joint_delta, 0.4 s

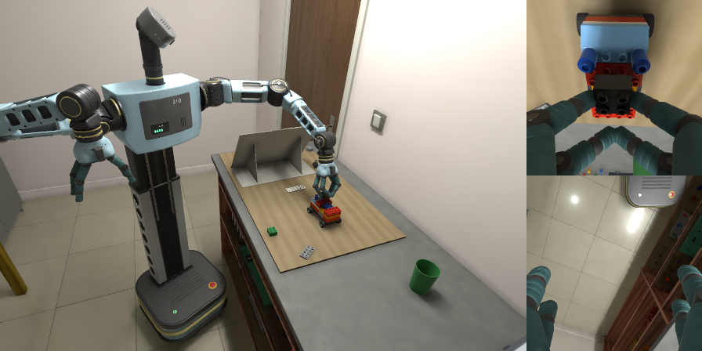R joints 154 79 -129 124 -67 105 133, 349 -321 1253, 0 0 -100, 0 100 0, 112, tips 19 -66 131, 19 66 131, -19 66 131, -19 -66 131. L joints 96 59 -124 70 -69 44 73, 589 418 1002, 34 -14 -93, 35 94 -2, 25, tips 18 19 130, 19 -22 131, -19 -4 127, -19 6 127. Torso joints 839. Base. Camera 1088 -484 1702, -59 61 -53, 70 71 4

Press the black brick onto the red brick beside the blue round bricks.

Ri500500500m500500500 L468487509474520487478485t501475489i500539479m500524484r500477485 B500500500
